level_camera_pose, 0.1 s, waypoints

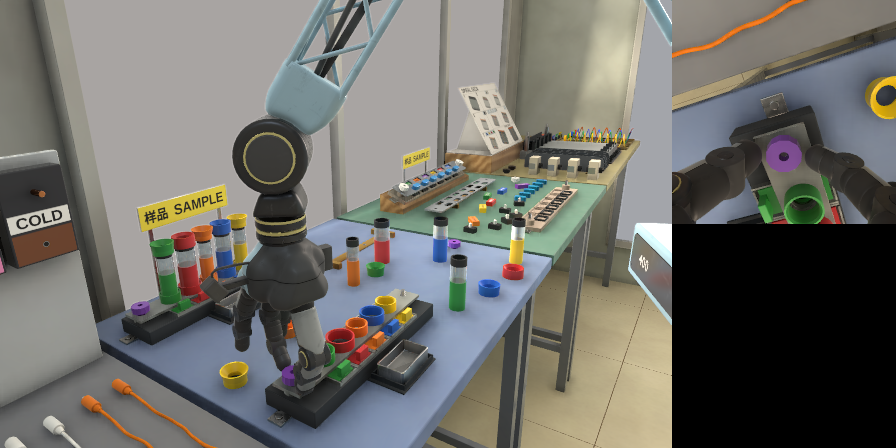R -72 362 529, 0 100 0, -54 0 84, 35, tips 0 -30 176, 30 98 174, 0 28 178, -30 98 175. Base. Camera 426, -1 31 95, 100 4 0
R482590382500600500446500584035t500500500i500500500m500500500r500500500 B500500500

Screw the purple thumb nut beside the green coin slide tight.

R482590382500600500405500532035t500499500i500523486r500523485 B499500500
